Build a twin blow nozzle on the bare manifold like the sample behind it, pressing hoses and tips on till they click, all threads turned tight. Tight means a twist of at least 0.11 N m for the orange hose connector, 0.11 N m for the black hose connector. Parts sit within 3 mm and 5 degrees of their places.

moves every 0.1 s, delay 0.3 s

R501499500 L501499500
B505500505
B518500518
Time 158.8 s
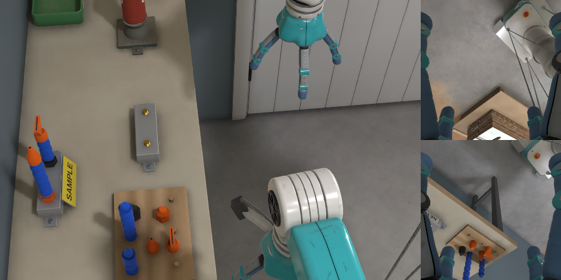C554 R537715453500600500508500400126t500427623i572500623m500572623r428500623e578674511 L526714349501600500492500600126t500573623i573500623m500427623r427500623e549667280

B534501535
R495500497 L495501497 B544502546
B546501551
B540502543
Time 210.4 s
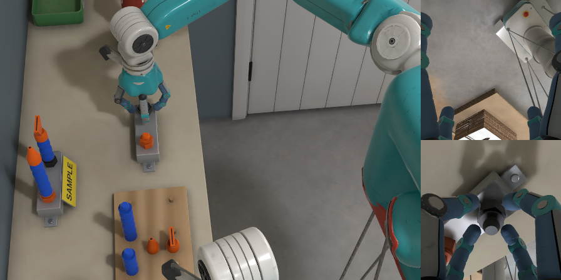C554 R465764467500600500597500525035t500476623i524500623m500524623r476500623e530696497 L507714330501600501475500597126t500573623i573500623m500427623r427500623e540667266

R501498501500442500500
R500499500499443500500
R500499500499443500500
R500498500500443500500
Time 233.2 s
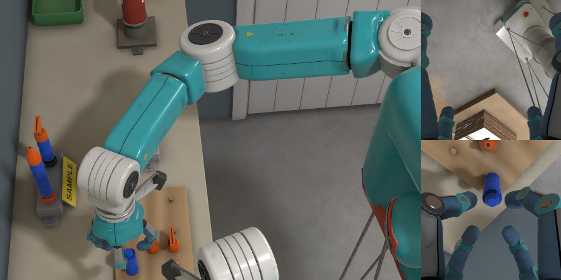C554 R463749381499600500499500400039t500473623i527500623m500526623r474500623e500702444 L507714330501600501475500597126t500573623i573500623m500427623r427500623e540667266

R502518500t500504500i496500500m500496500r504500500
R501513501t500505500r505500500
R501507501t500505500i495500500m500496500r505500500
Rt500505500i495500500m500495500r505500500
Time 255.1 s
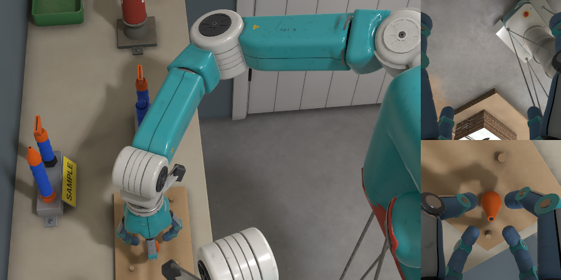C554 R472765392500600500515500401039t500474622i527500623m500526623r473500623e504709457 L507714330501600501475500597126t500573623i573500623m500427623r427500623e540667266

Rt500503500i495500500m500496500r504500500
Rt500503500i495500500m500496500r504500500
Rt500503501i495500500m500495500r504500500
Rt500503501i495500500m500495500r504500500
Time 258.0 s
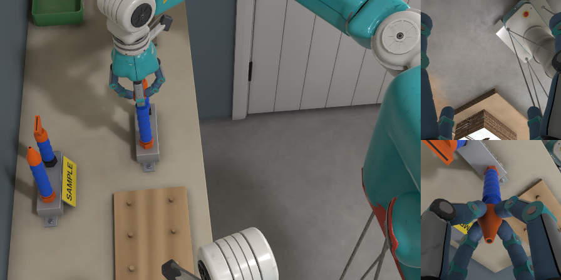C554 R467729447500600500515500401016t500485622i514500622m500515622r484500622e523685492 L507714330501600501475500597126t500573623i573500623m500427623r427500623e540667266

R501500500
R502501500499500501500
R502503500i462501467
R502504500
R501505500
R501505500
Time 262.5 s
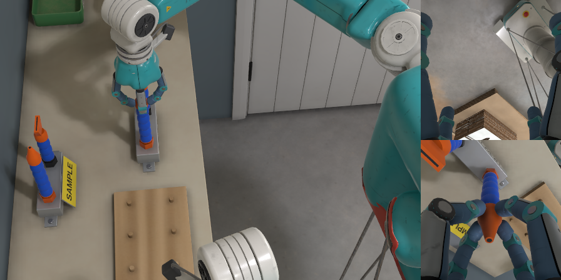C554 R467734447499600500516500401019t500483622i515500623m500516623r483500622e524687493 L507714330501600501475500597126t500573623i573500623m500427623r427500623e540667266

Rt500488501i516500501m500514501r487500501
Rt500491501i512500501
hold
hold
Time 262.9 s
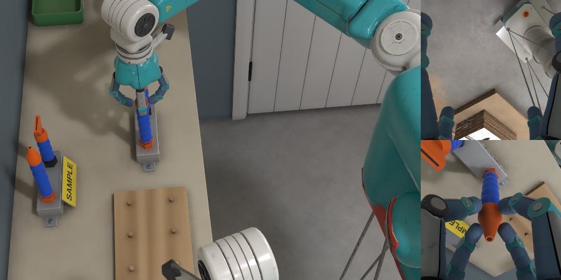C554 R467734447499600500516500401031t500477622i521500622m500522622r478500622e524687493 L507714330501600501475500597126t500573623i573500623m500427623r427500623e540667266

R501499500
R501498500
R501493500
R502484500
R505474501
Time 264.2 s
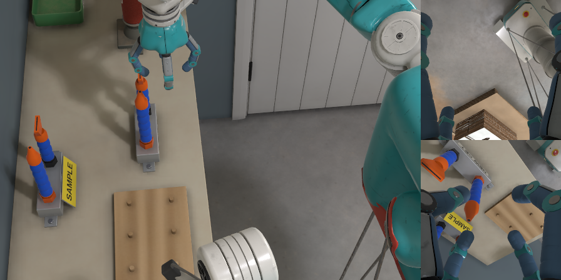C554 R480716450499600500516500401057t500465623i535500623m500536623r464500623e534675500 L507714330501600501475500597126t500573623i573500623m500427623r427500623e540667266

R513498503
hold
hold
hold
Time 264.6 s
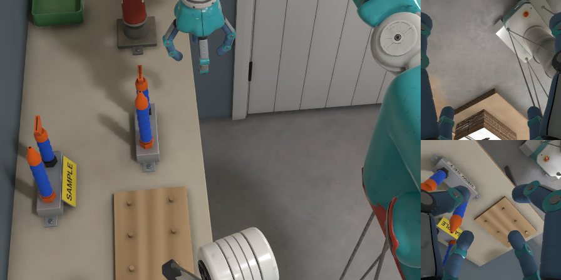C554 R495710454499600500516500401057t500465623i535500623m500536623r464500623e547665504 L507714330501600501475500597126t500573623i573500623m500427623r427500623e540667266

hold
hold
hold
hold
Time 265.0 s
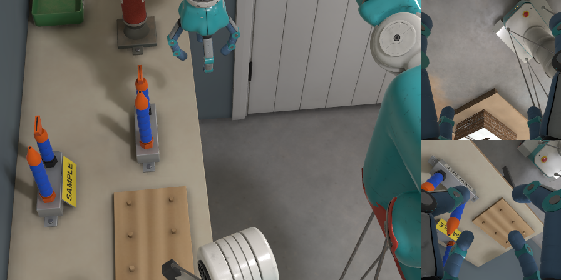C554 R496710454500600499516499401057t500465623i535500623m500536623r464500623e549664504 L507714330501600501475500597126t500573623i573500623m500427623r427500623e540667266

hold
hold
hold
hold
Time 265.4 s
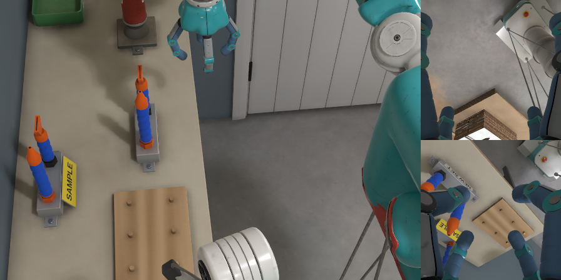C554 R496710454500600499516499401057t500465623i535500623m500536623r464500623e549664504 L507714330501600501475500597126t500573623i573500623m500427623r427500623e540667266

hold
hold
hold
hold
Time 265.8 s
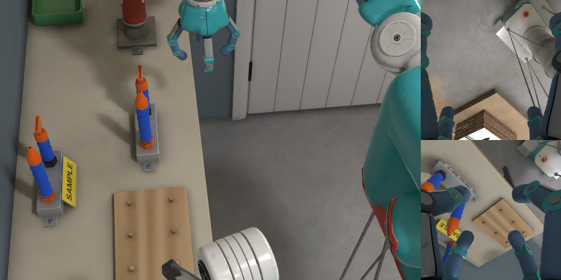C554 R496710454500600499516499401057t500465623i535500623m500536623r464500623e549664504 L507714330501600501475500597126t500573623i573500623m500427623r427500623e540667266

done
